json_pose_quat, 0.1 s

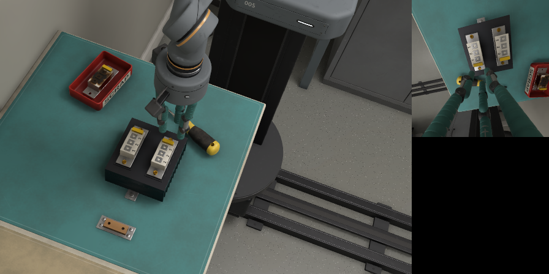R 472 -76 952, 0 0 -100, 50 -87 0, 30. Base. Camera 1113 77 1915, -55 -7 -83, -33 93 14
{"arm": {"position": [0.472, -0.076, 0.952], "rotation": [0.001, -0.966, -0.259, 0.001], "gripper": 0.030}, "base": [0.000, 0.000, 0.000]}

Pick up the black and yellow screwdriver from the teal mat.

{"arm": {"position": [0.472, -0.076, 0.953], "rotation": [0.001, -0.966, -0.259, 0.003]}}
